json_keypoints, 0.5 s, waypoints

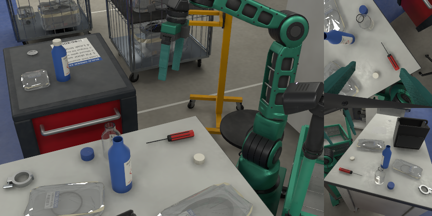R 585 77 1305, 4 22 -97, 1 -97 -22, 112. Camera 169 1099 1951, 32 -74 -59, -92 -39 0
{"arm": {"points": [580.5, 50.6, 1421.5, 584.6, 141.8, 1319.3, 585.8, 13.1, 1289.9]}}

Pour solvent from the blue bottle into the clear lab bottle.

{"arm": {"points": [550.3, 140.4, 1360.2, 565.5, 249.7, 1279.0, 571.0, 129.3, 1225.3]}}
